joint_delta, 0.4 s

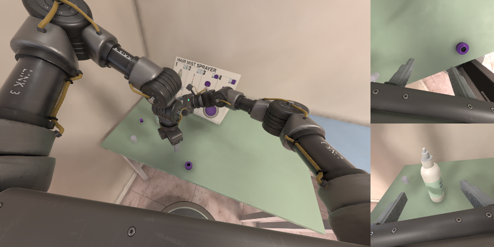R joints 76 6 -94 61 -22 31 63, 613 149 131, -5 93 -37, 100 6 0, 110. L joints 113 11 -118 125 -59 6 150, 401 105 125, 0 1 -100, -78 -63 0, 71. Torso joints 669. Base. Camera 126 10 600, 63 9 -77, 13 -99 0

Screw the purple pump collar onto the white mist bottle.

R500499500499500500500500 L428361494473517426424491 B500500500
